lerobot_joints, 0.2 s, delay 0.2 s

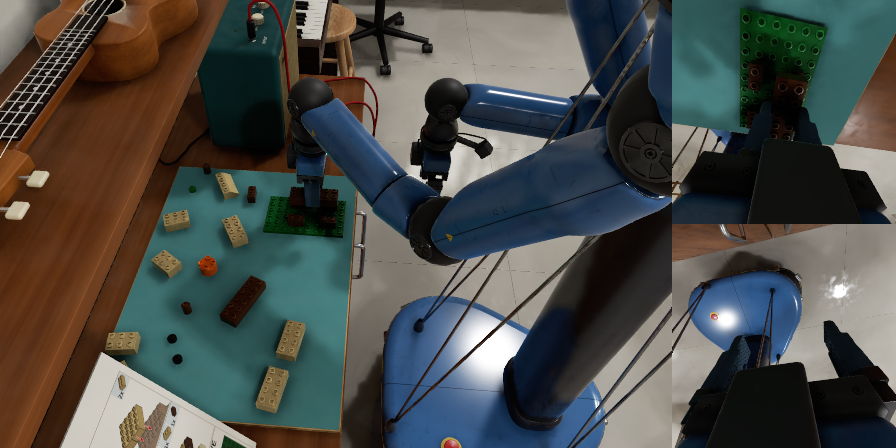R joints 0 -41 138 0 -97 0, 191 -216 741, 0 0 -100, 0 -100 0, 94. L joints -48 26 77 0 -104 47, 423 -161 764, 0 0 -100, -1 -100 0, 30. Torso joints 594. Base. Camera 331 558 1510, 4 -65 -76, -100 -8 1
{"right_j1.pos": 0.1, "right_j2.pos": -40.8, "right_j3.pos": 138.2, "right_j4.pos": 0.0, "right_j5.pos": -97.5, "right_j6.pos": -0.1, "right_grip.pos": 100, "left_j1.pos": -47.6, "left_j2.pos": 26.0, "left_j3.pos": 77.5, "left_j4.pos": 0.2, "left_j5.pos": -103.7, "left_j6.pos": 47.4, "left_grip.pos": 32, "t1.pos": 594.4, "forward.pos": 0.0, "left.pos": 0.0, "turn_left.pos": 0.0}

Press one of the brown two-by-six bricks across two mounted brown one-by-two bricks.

{"right_j1.pos": 0.1, "right_j2.pos": -40.8, "right_j3.pos": 138.2, "right_j4.pos": 0.0, "right_j5.pos": -97.5, "right_j6.pos": -0.1, "right_grip.pos": 100, "left_j1.pos": -47.5, "left_j2.pos": 25.9, "left_j3.pos": 76.7, "left_j4.pos": 0.2, "left_j5.pos": -102.7, "left_j6.pos": 47.2, "left_grip.pos": 21, "t1.pos": 594.4, "forward.pos": -0.1, "left.pos": -0.1, "turn_left.pos": 0.0}
